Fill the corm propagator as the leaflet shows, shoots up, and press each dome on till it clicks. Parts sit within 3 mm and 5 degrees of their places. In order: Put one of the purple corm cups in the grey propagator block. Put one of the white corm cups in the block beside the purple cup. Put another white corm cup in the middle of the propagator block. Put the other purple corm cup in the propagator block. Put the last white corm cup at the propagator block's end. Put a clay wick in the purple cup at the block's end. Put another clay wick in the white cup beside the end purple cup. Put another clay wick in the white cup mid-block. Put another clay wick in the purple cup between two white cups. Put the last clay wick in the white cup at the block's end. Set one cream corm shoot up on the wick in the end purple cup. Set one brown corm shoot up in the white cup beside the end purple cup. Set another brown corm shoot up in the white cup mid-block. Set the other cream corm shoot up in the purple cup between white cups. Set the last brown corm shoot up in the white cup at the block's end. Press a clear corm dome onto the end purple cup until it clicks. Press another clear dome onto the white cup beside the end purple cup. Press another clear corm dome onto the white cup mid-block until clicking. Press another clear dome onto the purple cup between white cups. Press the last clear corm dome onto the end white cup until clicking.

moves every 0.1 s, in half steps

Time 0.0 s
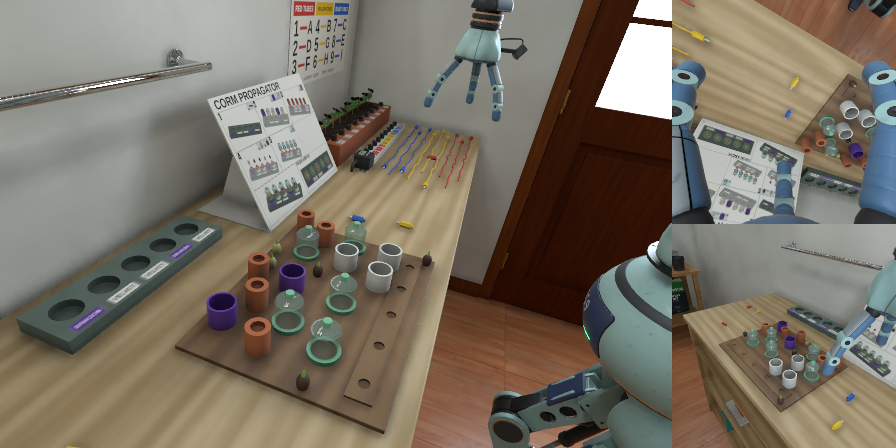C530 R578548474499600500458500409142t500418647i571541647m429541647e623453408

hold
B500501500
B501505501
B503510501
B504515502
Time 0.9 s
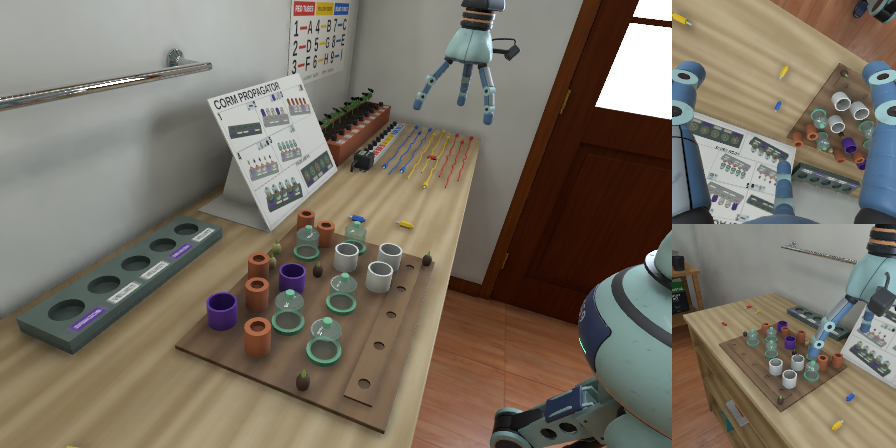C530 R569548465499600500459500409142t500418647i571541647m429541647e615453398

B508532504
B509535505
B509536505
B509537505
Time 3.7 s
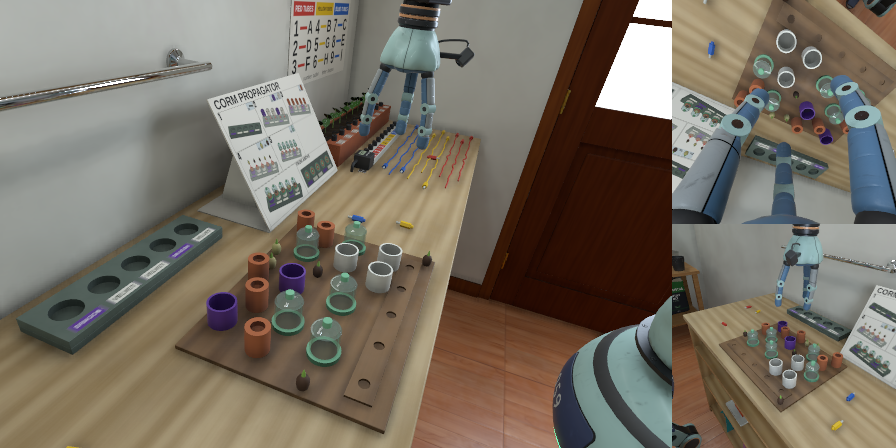C530 R534548420499600500463500407054t500491654i540526657m458524657e583453356

Rt500539480
Ri491495499m508496499
Ri498498498m503498498
Rt500489507i497496489m505497489
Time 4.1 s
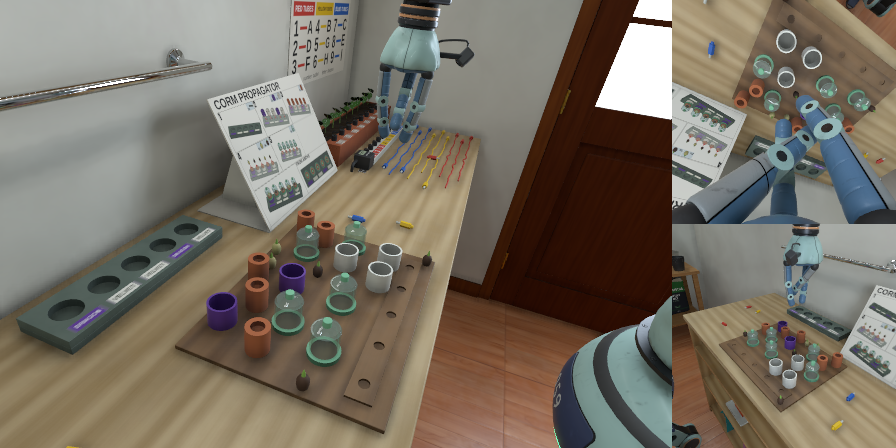C530 R534548420499600500463500407031t500529634i515514656m482510656e583453356

Rt500481510i497494471m506497471
Rt500473513i503497461m500501461
Rt500483506i507501467m495504467
Rt500487506i504504478m496505478
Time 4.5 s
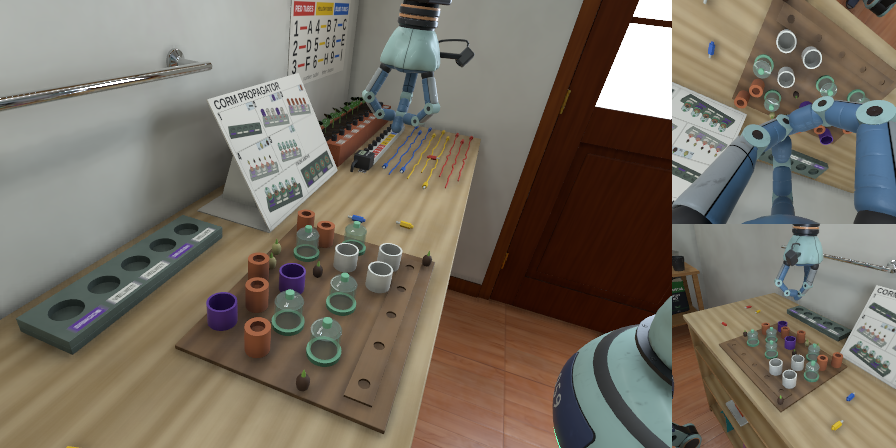C530 R534548420499600500463500407009t500508645i514507619m486507619e583453356

Rt500492503i502503493m497502493
Rt500495501i502502496m498501496
hold
R486506496502492502500t500499500
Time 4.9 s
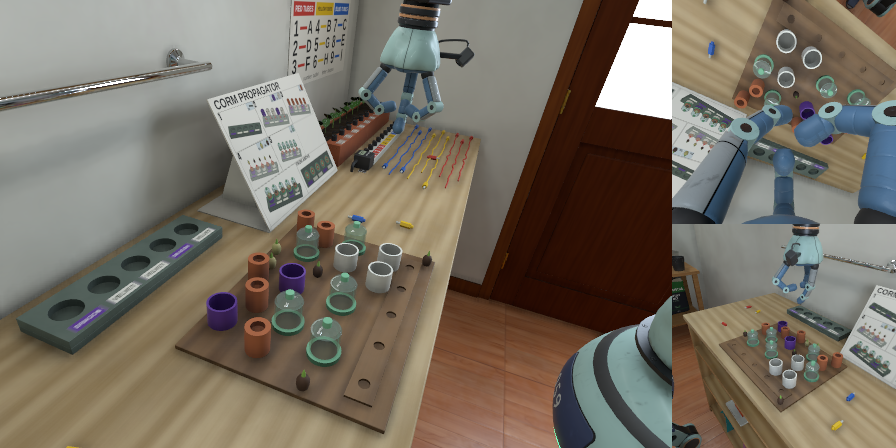C530 R534548420499600500463500407009t500500647i516510609m484509609e583453356

R469514493505480505500i500500499
R445526488507476505500
R424536482509474505500
R410540480509474507500
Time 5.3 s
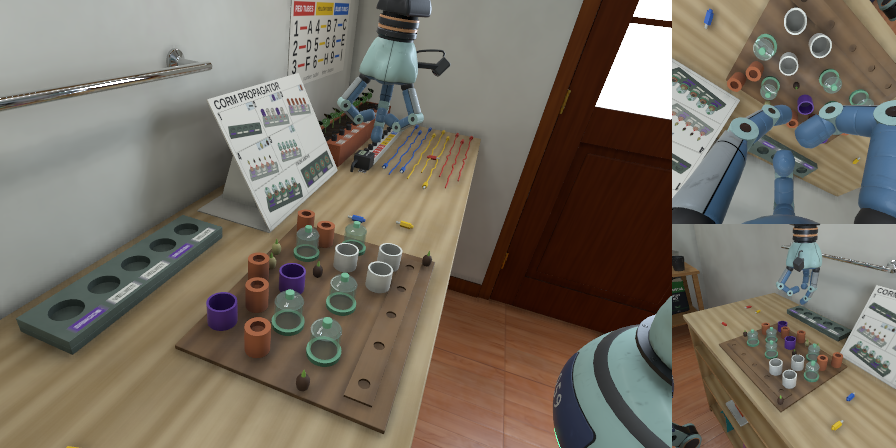C530 R522554417496600505479504402009t500500647i517510608m484509608e578455356

R404544479507474507500
R400546479507474507500
R402544479507476507500
R400546479509474509500
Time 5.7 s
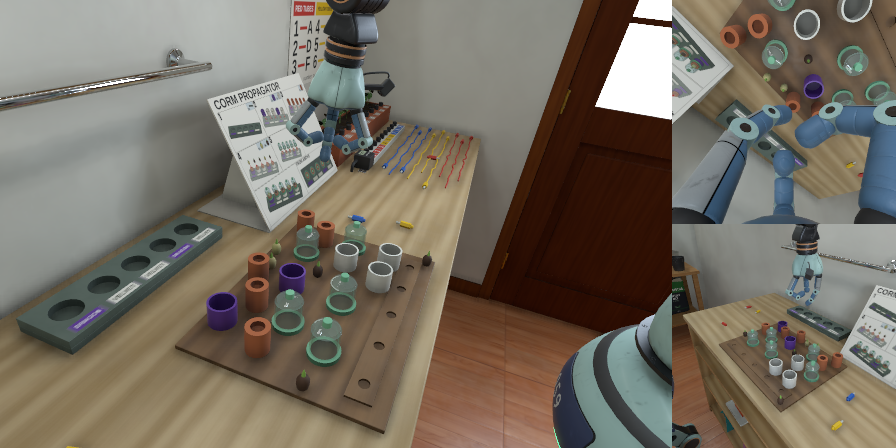C530 R501563413491599509497509400009t500500647i516510608m484509608e567461359

R400546479509474509500
R402544479507474507500
R402546479507474507500
R402546479509474509500
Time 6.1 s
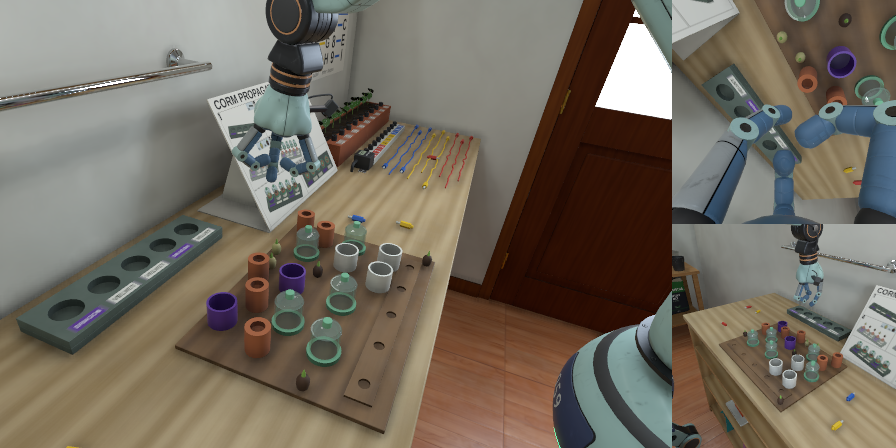C530 R480573408484598512516514402009t500500647i516510608m484509608e555471361

R402546479509474509500
R402544479507476507500
R402544479507476507500
R402546481509474509500
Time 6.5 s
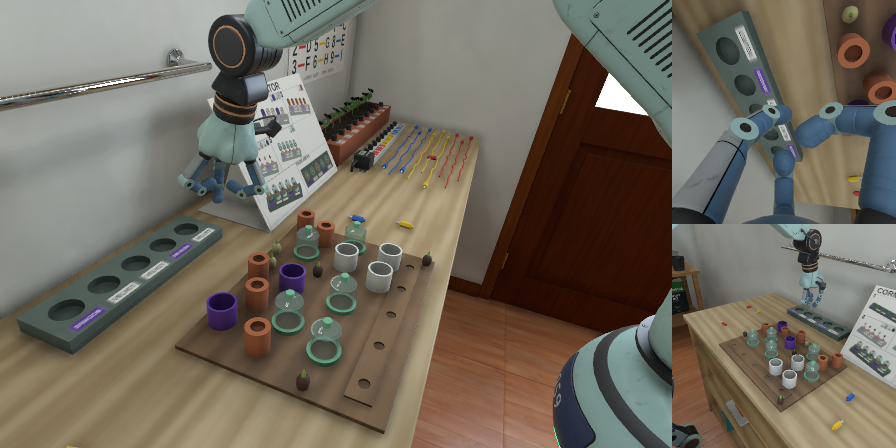C530 R458583404477596513533521408009t500500647i516510608m484509608e542484361

R404546481509474509500
R402548479507474507500
R406546482507474507500
R418546484509476509500
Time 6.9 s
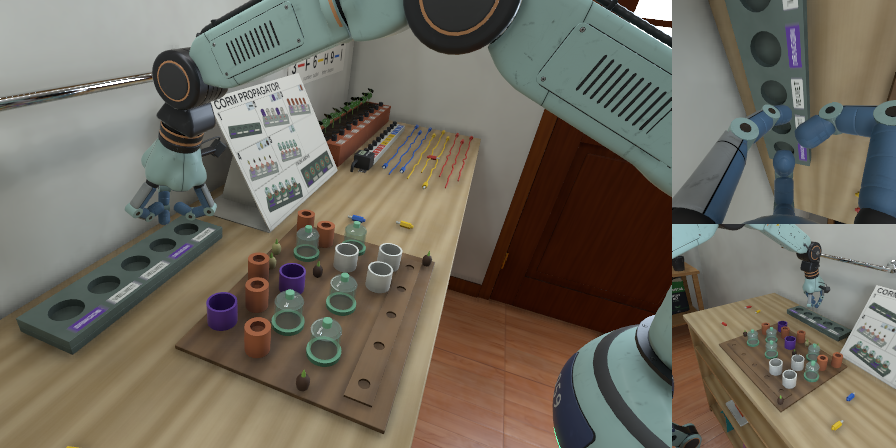C530 R437593399471595513550527418009t500500647i516510608m484509608e531503360

R433544488509476509500
R455538491505484507500
R476532498
R492518501
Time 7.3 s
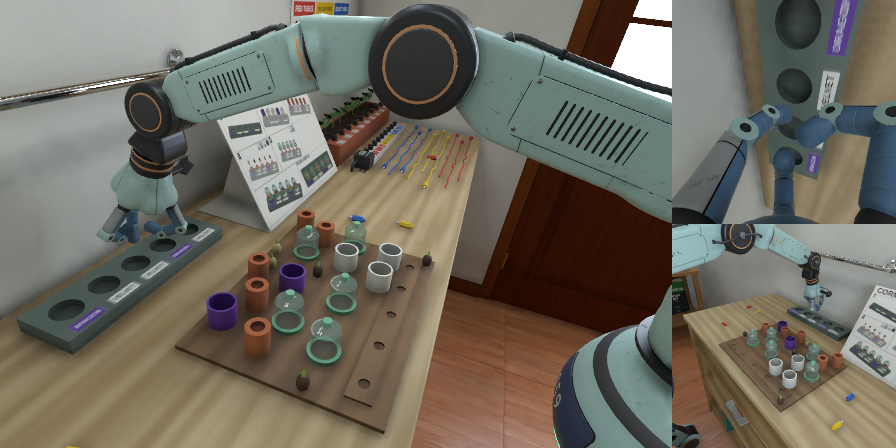C530 R427601397465593513557532425009t500500647i516510608m484509608e526516360

hold
hold
hold
R502514502
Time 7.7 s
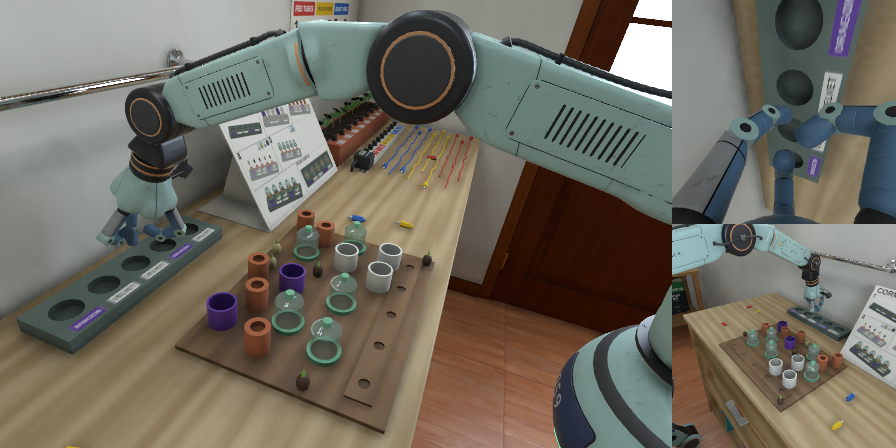C530 R427602397465593513557532425009t500500647i516510608m484509608e526517360

R504530503
R504540501
R502542500
R500542500
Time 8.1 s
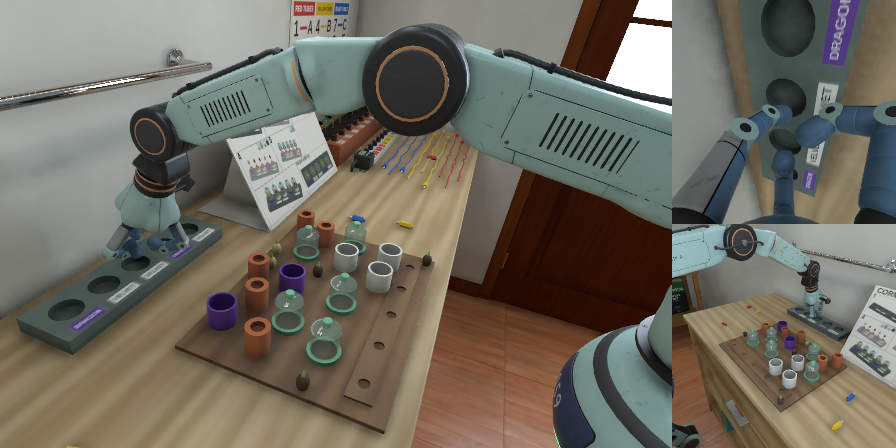C530 R427609398465593513557532425009t500500647i516510608m484509608e525521360

R500538500
R500528500
R500518500
R509512497
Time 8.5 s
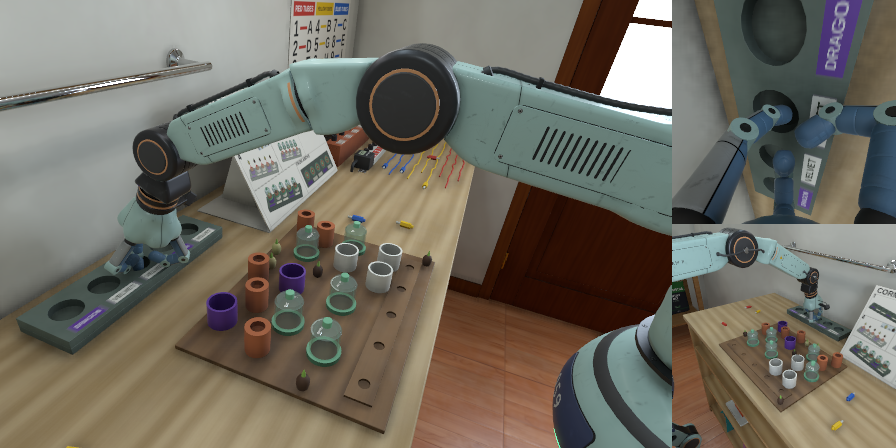C530 R427615398465593513557533425010t500500647i516510608m484509608e524525360

R517508494
R528508492
R536508489t500503498
R543508486t500505497
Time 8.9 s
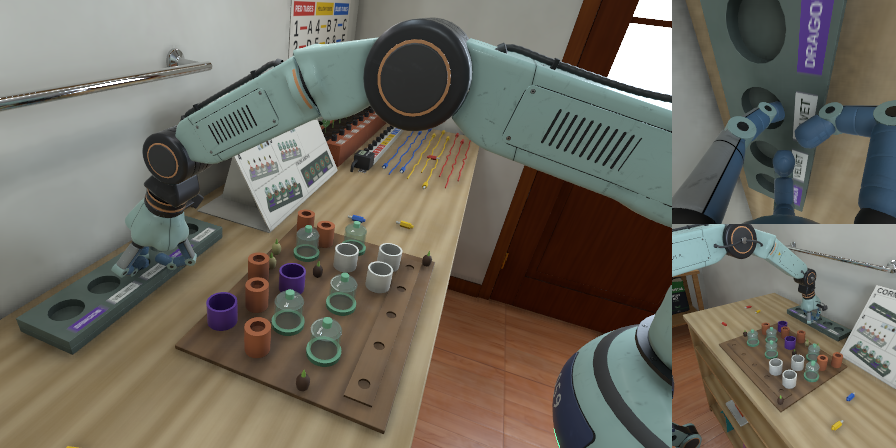C530 R431615396464592514557534425013t500494650i516510608m484509608e526517360

R545508486
R548508487499500496500t500514494
R548508487t500517493
R549508485t500518492
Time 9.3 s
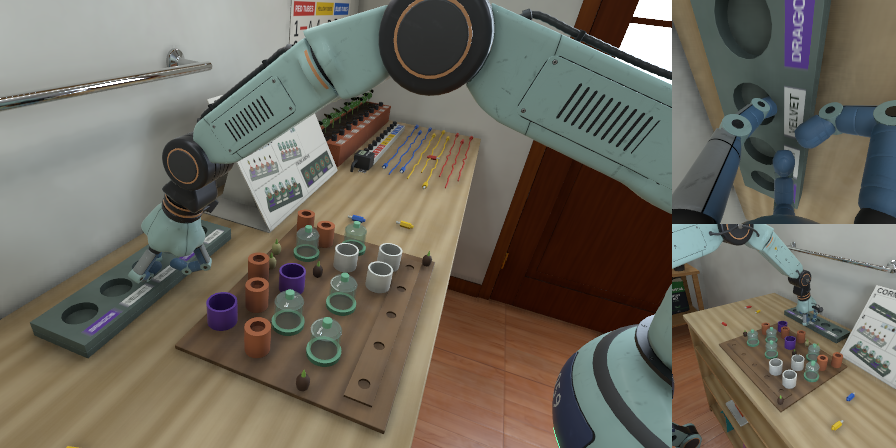C530 R438615394463592514557534425017t500488652i516510608m484509608e528509359

R547508483t500519491
R547508483t500520490
R547508483t500521489
R547508485t500522488
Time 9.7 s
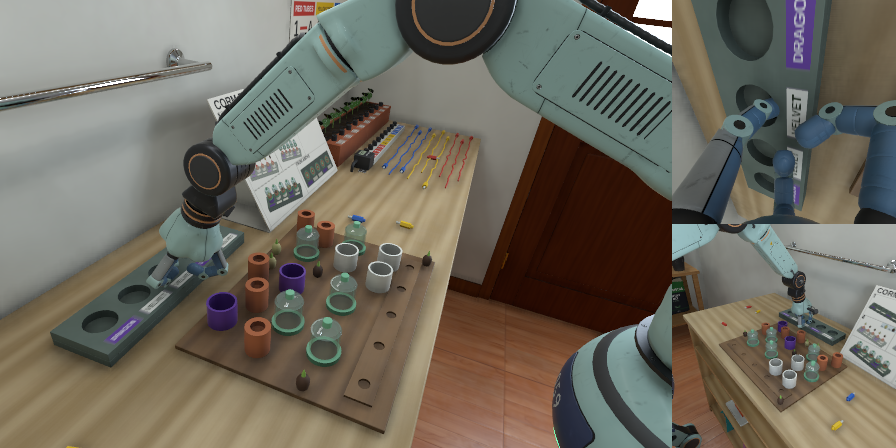C530 R446615391463592514557534425016t500491651i516510608m484509608e531501358

R545508485t500523488
R539508486t500521488
R530508488t500521487
R522508491t500520487
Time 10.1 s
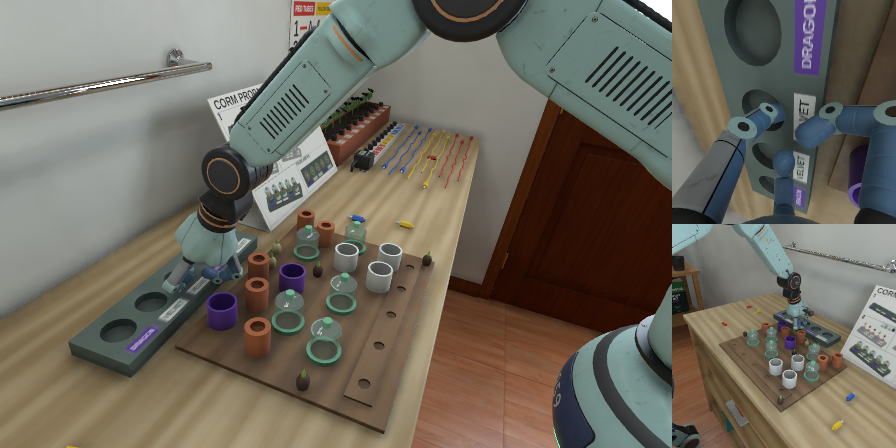C530 R452615389464592514557534425011t500497648i516510608m484509608e533497358

Rt500520487
Rt500518487
hold
R509506495
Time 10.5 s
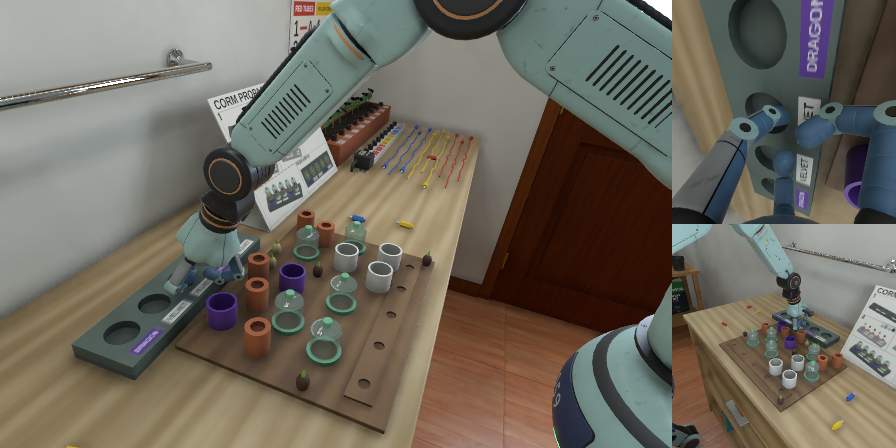C530 R452615389464592514557534425010t500501646i516510608m484509608e533497358

R500502498
R490492500
R490468500t500514490
R498444498t500509493
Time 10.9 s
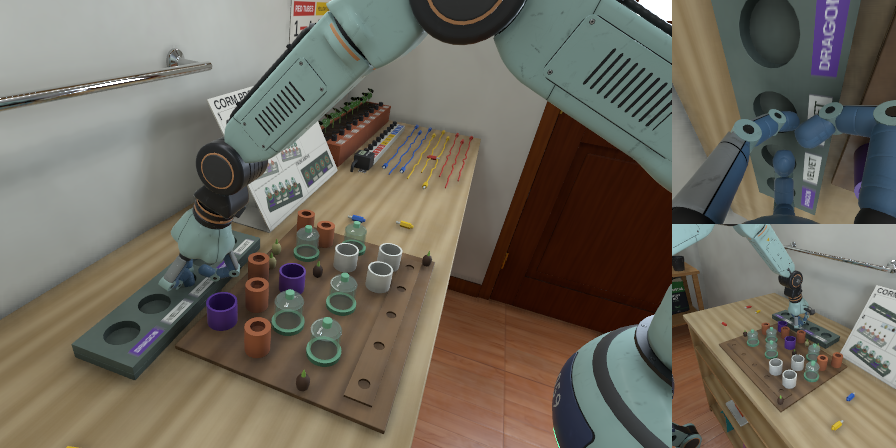C530 R450613389465593513557533425017t500512639i516510608m484509608e533497358

R502436498t500501500
R500442500t500490508
R500456502t500487509
R500472500t500488507
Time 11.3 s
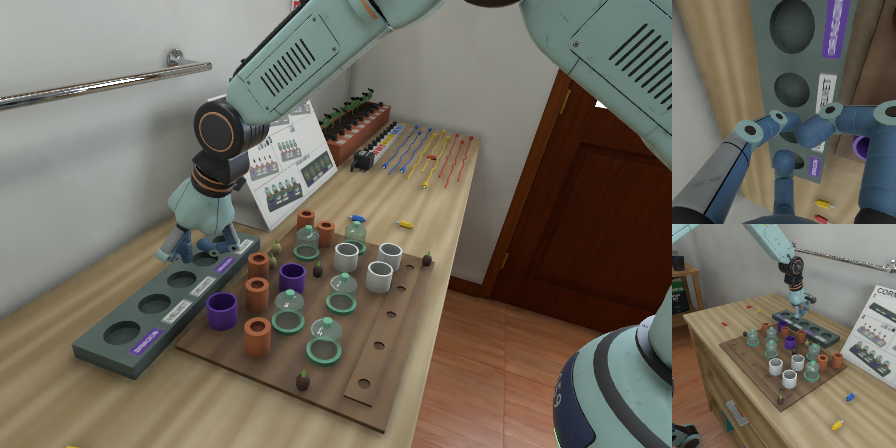C530 R451601389465593513557533425014t500507643i516510608m484509608e536489356

R500484500t500493504
hold
hold
hold
Rt500496502i501500504m499501504
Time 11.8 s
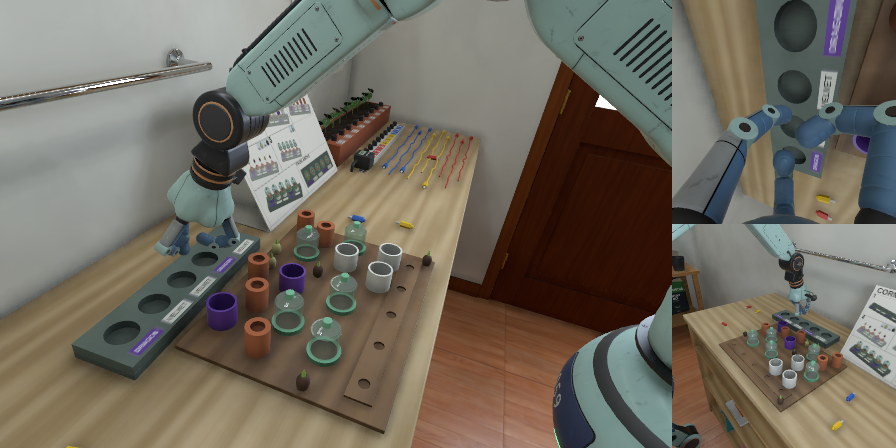C530 R451599389465593513557532425009t500500647i516510608m484509608e537488356

Rt500476507i508505521m492505521
Rt500454508i529517537m471517537
Rt500436501i543525533m457525533
Rt500445494i545526516m455526516
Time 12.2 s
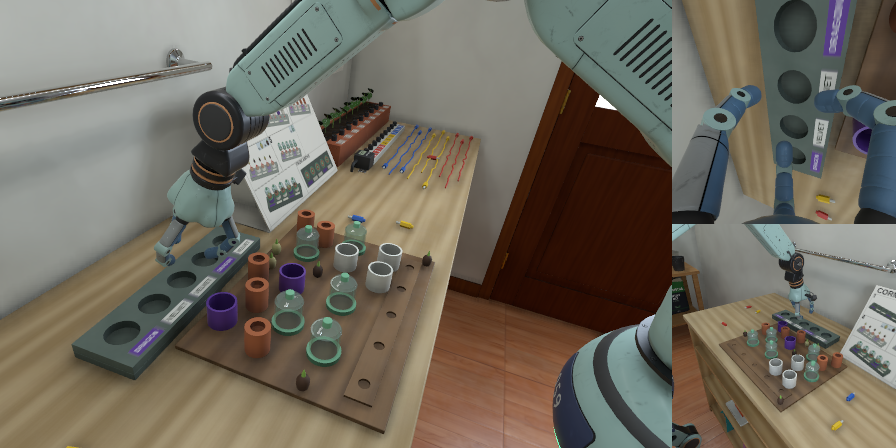C530 R451599389465593513557532425078t500455655i542524644m459524644e537488356

Rt500463491
Ri514508498m486508498
hold
hold
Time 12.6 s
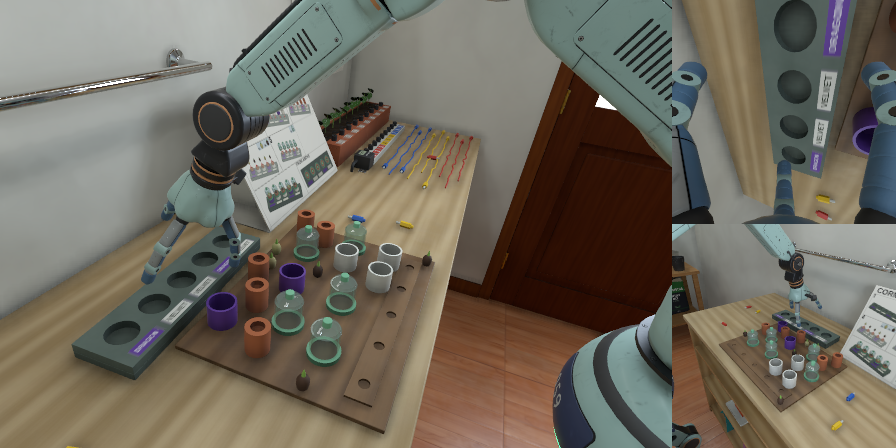C530 R451599389465593513557532425142t500419646i571541646m430541647e537488356

Rt500512500i490494500m510494500
R500498500t500515500
Ri490494500m510494500
R500496500t500507500i491495500m509495500
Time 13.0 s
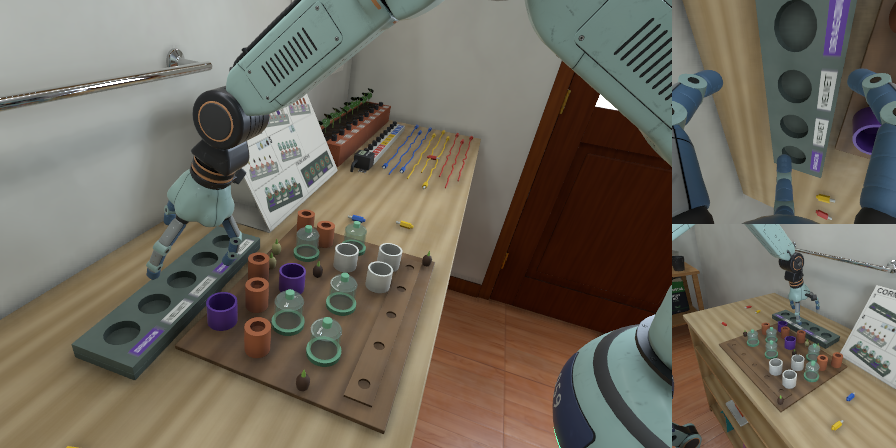C530 R451598389465593513557532425120t500433646i559534647m441534647e537488356

R500496500t500504500i490494500m510494500
R500496500t500504500i491494500m510494500
R500496500t500505500i491494500m509494500
R500494500t500507500i490494500m510494500
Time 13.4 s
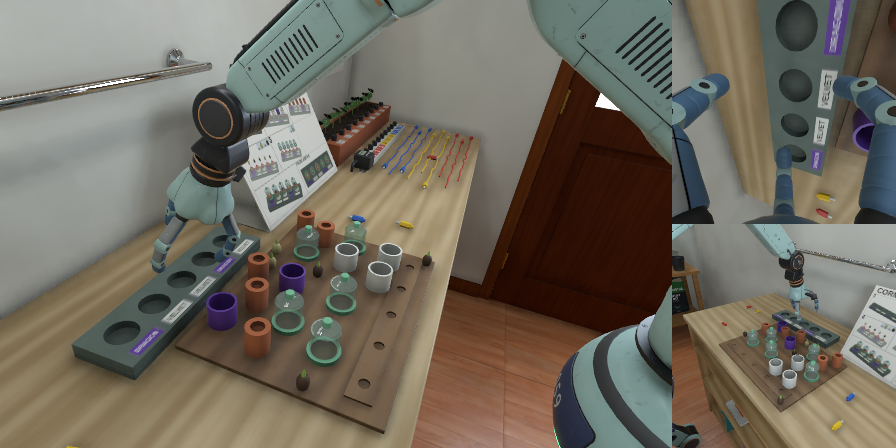C530 R451597389465593513557532425098t500439647i548527647m452527647e537488356

R500492500t500508500i490495500m510494500
R500494498t500508500i490494500m510494500
R502494498t500508500i490494500m510494500
R502494498t500508500i491495500m505498500
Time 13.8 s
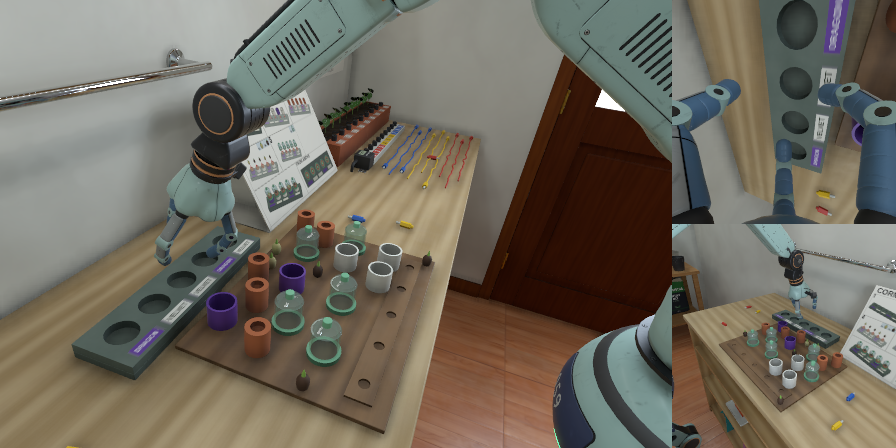C530 R451596389465593513557532425073t500449647i536521647m464520647e538487356

R503494496t500510500i495497500m505497500
R503494496t500512500i497498500
R505496497t500503500i494497499m506497499
R505496495t500514497i480489493m520488493
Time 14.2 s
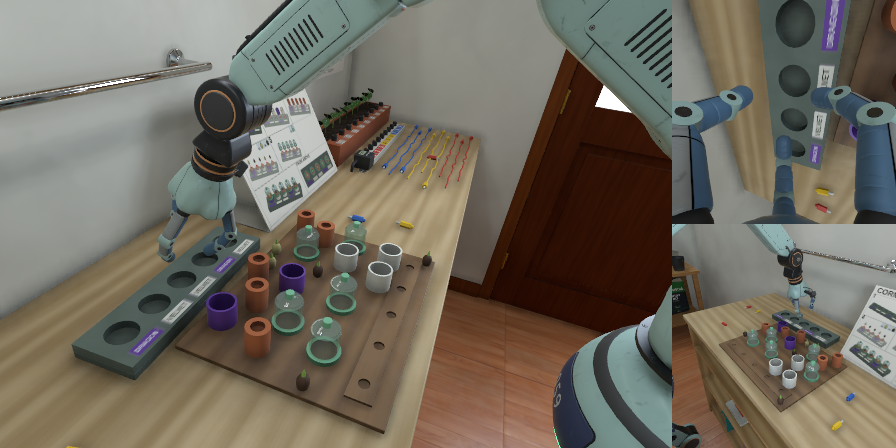C530 R452595388465593513557532425057t500459647i530517646m470518646e539485355

R505496495t500505499i494497498m506496498
R505496495500504500500t500503500i505503501m495503501
R505496493496516499500
R505496493494530499500t500498501
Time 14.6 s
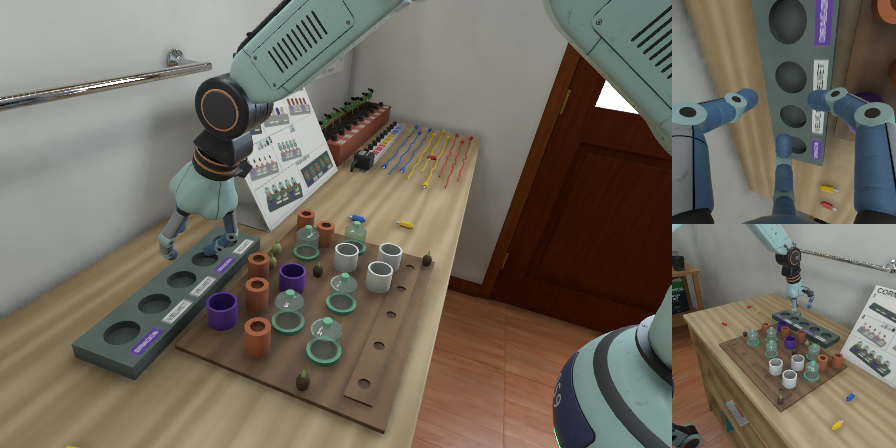C530 R453594387466593514551531420054t500464646i529517646m470517646e539484354

R505498493492536499500
R505498493492538499500
R507498491492538499500
R507496491492538501500
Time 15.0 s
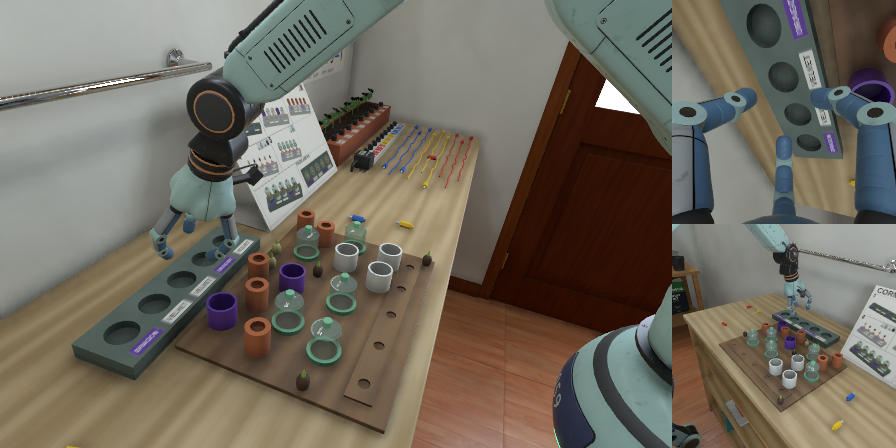C530 R455593385471594518526525407056t500464647i531518646m468518646e539483352

R507498491492538501500
R507498491494538499500
R508498489492538499500
R510498489492536499500
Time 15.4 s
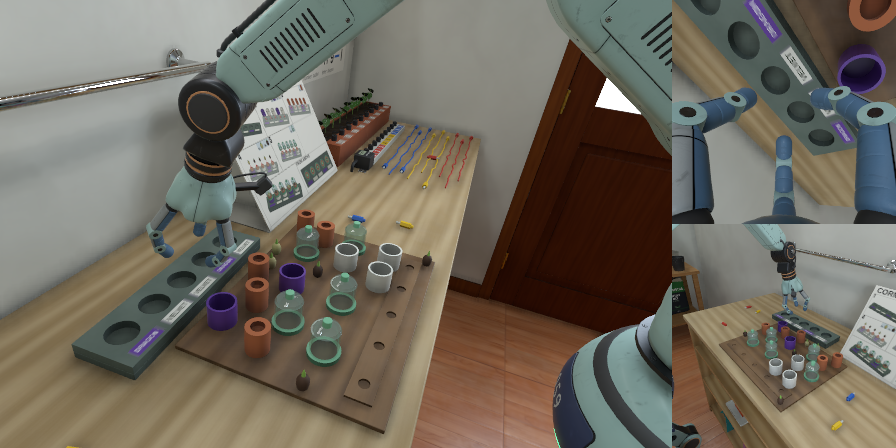C530 R456593383476595519498520402057t500464647i531518646m468518646e539483351

R509500491492536499500
R510500489492538499500
R510500489492538499500
R510498489492538499500
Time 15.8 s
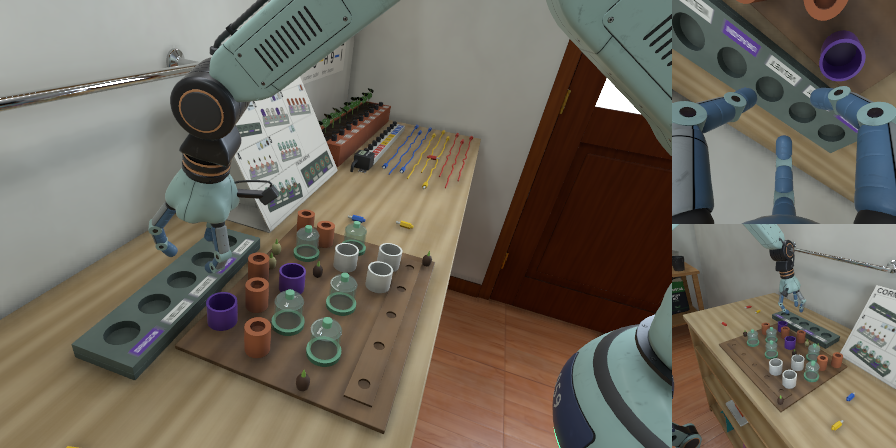C530 R459593381482596520471514405057t500464647i531518646m468518646e538483349

R510500489492538499500
R510500489492538499500
R508500489492538499500
R507500491492536499500
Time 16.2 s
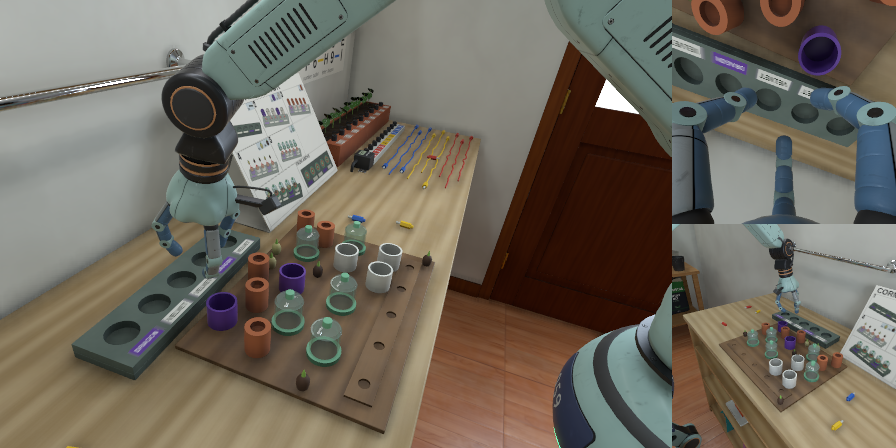C530 R461593379488598518445509417057t500464647i531518646m468518646e538484349

R509502491492536499500
R509502491492536501500
R507500491492538501500
R507500493492538499500
